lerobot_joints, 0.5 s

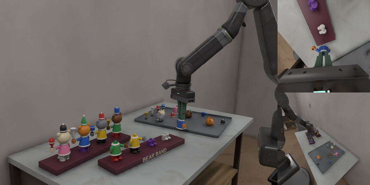R joints -19 35 97 0 48 -34, 497 80 117, 0 0 -100, 79 -61 0, 7. Torso joints 441. Base. Camera 254 1192 458, 37 -91 -21, -93 -38 2
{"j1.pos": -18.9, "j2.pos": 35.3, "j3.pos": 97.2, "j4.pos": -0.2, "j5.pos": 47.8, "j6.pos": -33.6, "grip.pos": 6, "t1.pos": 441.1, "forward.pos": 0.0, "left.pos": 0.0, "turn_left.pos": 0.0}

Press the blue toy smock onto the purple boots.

{"j1.pos": -25.5, "j2.pos": 40.0, "j3.pos": 85.2, "j4.pos": -0.1, "j5.pos": 54.9, "j6.pos": -79.0, "grip.pos": 0, "t1.pos": 441.1, "forward.pos": -0.1, "left.pos": -0.1, "turn_left.pos": 0.0}
